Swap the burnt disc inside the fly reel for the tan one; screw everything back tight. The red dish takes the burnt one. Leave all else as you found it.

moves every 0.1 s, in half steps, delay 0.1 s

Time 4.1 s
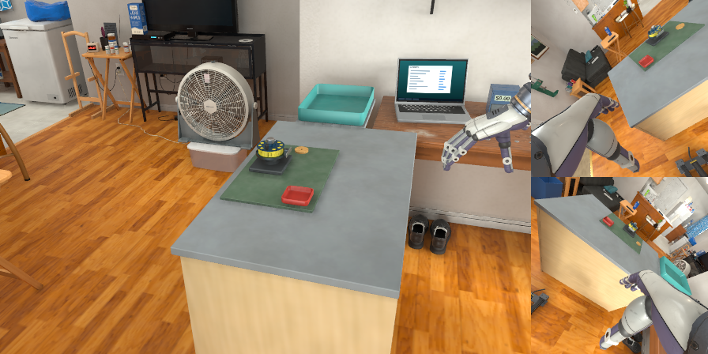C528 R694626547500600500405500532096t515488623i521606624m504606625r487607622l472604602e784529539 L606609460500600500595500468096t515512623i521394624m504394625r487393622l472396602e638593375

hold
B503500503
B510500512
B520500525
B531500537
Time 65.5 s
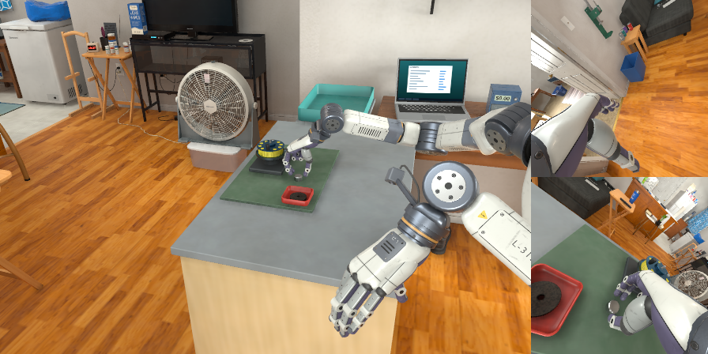C528 R519673578500600500409500542034t515522624i524571625m506571625r490541566l478539560e623642568 L536628379500600500593500537096t515512623i521394624m504394625r487393622l472396602e615612336

R500510500i500496500m500495500
R500502500t500504500i500496500m500496500
Rt500501500i500501500m500499500
Rt500505499i500499500m500498499
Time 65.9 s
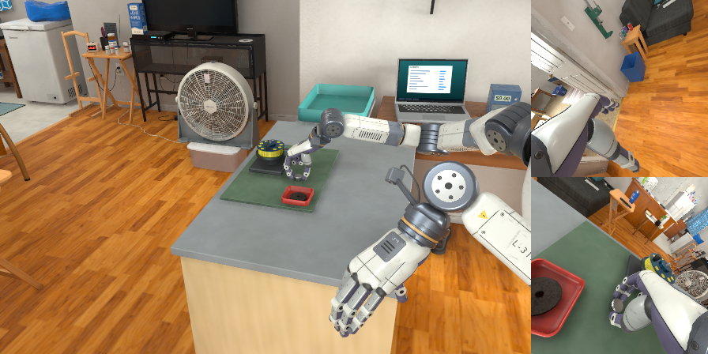C528 R519676578500600500409500542024t515527625i524566625m506566625r490541566l478539560e623642568 L536628379500600500593500537096t515512623i521394624m504394625r487393622l472396602e615612336

Rt501510497i500498499m500496498r500500497l501500497
R500496500t501512497i499496499m500495498
R500478500500498500500i499496499
R498452501500496500500i499495499m500493498r500500497l501501497
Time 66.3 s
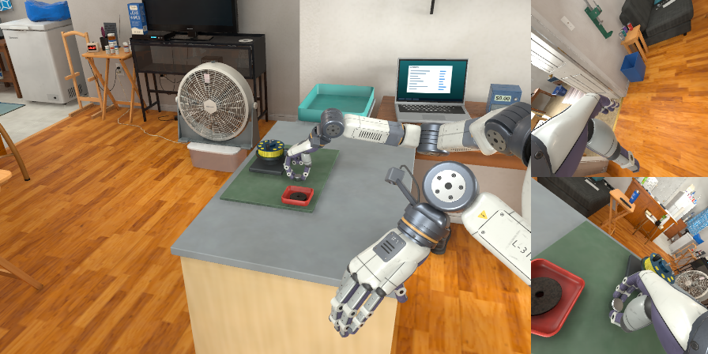C528 R519676578500600500409500542022t516530624i524566625m506566625r490541564l479539557e623642568 L536628379500600500593500537096t515512623i521394624m504394625r487393622l472396602e615612336

R494426507500494500500t500510497i500494499
R487408516500490500500t500511497r500500497
R474406531500488500500r500500497l500500498
R460416548500488500500l500500498
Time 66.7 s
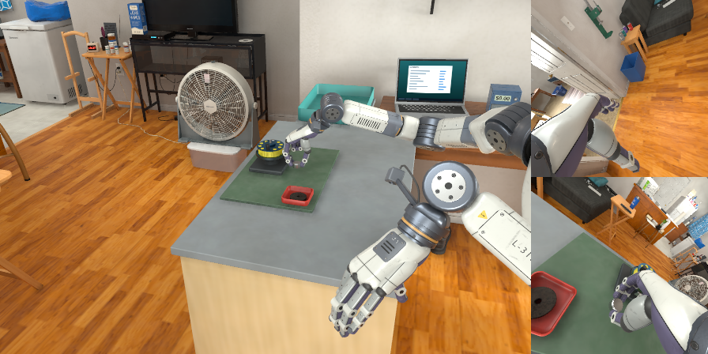C528 R518662580500600500407500538021t515529624i524565625m506566625r490541561l479540555e620637569 L536628379500600500593500537096t515512623i521394624m504394625r487393622l472396602e615612336

R446438563501488497500r500501497l500500498
R441460569502488499500
R450476561501490502500
R465492546501494502500r499501499l500501499
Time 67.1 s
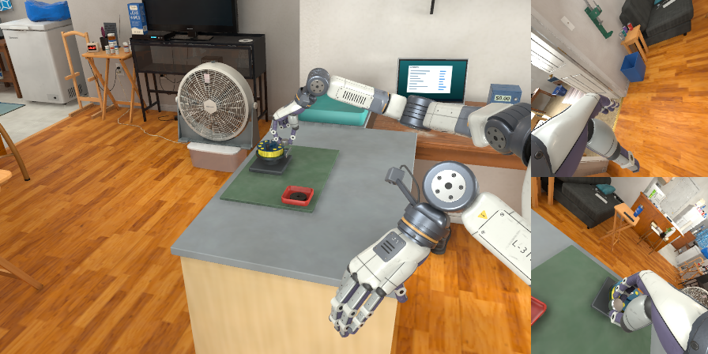C528 R508648592501600500404501529021t515529624i524565625m507566625r491541557l479540552e609619571 L536628379500600500593500537096t515512623i521394624m504394625r487393622l472396602e615612336

R472502536500496500500
R475502537500496500500e460390483
R475500537501496502500r500501499l500501499e450420470
R473514529e438458464
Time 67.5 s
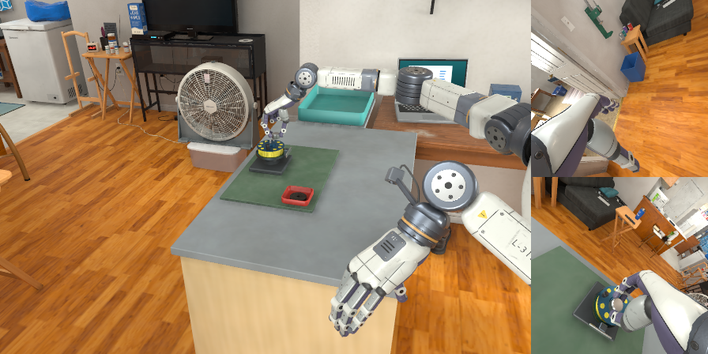C528 R501646601501600500403501525021t515529624i524565625m507566625r490542557l479541552e602598570 L536628379500600500593500537096t515512623i521394624m504394625r487393622l472396602e615612336

R474516525501496502500e442482462
R483514512
hold
hold
